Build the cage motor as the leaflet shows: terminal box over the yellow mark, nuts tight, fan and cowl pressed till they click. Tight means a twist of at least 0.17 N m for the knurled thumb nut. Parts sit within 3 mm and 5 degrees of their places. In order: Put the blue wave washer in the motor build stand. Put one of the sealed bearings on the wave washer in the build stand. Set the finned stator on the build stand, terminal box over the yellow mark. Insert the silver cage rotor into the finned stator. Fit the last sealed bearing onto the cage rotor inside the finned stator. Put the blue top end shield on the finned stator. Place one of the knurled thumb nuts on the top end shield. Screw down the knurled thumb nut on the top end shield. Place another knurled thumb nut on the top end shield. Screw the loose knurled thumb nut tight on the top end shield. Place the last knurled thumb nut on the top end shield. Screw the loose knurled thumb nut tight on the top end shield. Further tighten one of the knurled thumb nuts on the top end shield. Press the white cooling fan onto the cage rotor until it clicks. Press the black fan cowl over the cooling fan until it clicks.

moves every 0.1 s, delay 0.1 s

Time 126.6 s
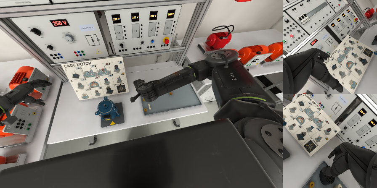C560 R497630335496599513465486593020t513517604i513562605m505537562r491533556l482532550e579566318 L388597306510591541479542412081t513510603i518411604m503410605r489410602l476412586e390592200

R531552516487510496500e509514493
R522561511491507497500e500525493
R514563506495504498500e493529494
R508560503e489531494
R505552500499501500500e488527495
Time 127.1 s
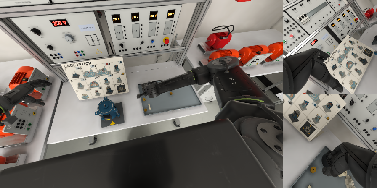C560 R506653339500600500474500597021t512516604i513562605m505537562r492534556l482532550e580574315 L388597306510591541479542412081t513510603i518411604m503410605r489410602l476412586e390592200

R502542499
R501527499
hold
hold
hold
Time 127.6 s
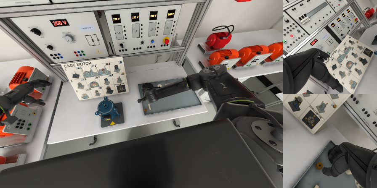C560 R507664339500600500474500597021t512516604i513562605m505537562r492534556l482532550e577580314 L388597306510591541479542412081t513510603i518411604m503410605r489410602l476412586e390592200

hold
R500509499
R500518499
R500525499
R500526499
R500523499e490512497
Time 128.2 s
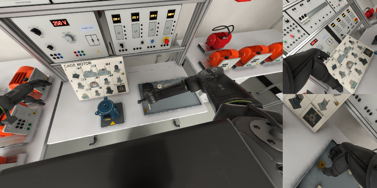C560 R507670339500600500474500597021t512516604i513562605m505537562r492534556l482532550e575584313 L388597306510591541479542412081t513510603i518411604m503410605r489410602l476412586e390592200

R500518499
R501511499
hold
hold
hold
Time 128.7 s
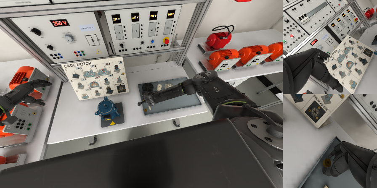C560 R506676339500600500474500597021t512516604i513562605m505537562r492534556l482532550e573587312 L388597306510591541479542412081t513510603i518411604m503410605r489410602l476412586e390592200

Rt500503500i500498500
Rt500505500i500496500
hold
Rt500504500i500496500
Rt500504500i500496500
Rt500504500i500496500
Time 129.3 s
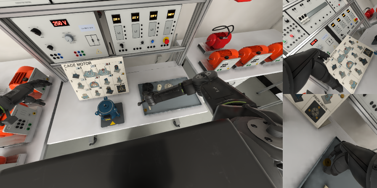C560 R507676339500600500474500597014t513521604i513558605m505537562r492534556l482532550e573587312 L388597306510591541479542412081t513510603i518411604m503410605r489410602l476412586e390592200

Rt500504500i500496500
Rt500502499i500498499
Rt501507498i501494498m500500498r500500498l500501499
Rt501509497i501492497m500500497l501500498
Ri501492498r500500497
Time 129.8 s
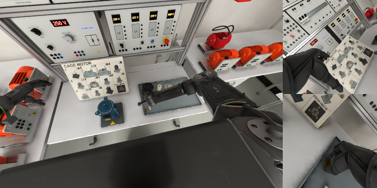C560 R507676339500600500474500597010t513523604i513556605m505537561r492534554l482533549e573587312 L388597306510591541479542412081t513510603i518411604m503410605r489410602l476412586e390592200

Rm500500497l501500498
Rm500500497r500500498l501500498
Ri501492498r500500498
Rm500500497r500500498l500500498
hold
Rm500500498r500500498l500500498
